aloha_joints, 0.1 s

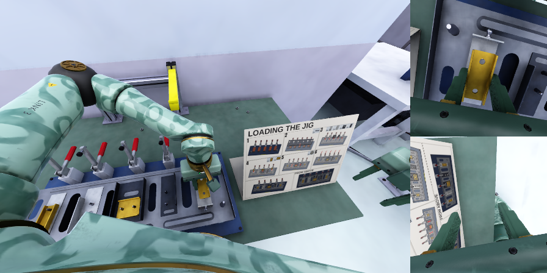R joints 83 92 -82 127 -126 105 61, 325 -414 214, -1 -1 -100, -86 -52 1, 62. L joints 94 23 -112 123 -116 78 -81, 285 49 124, -18 -8 -98, -37 93 -1, 35. Torso joints 364. Base. Head 10 52. Camera 131 13 593, 61 11 -79, 17 -98 0
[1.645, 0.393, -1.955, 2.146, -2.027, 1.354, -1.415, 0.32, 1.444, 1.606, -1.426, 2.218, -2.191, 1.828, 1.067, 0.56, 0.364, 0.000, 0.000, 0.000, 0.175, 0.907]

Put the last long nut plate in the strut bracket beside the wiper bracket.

[1.628, 0.393, -1.966, 2.143, -2.047, 1.338, -1.414, 0.01, 1.444, 1.606, -1.426, 2.218, -2.191, 1.828, 1.067, 0.56, 0.364, 0.000, 0.000, 0.000, 0.175, 0.907]
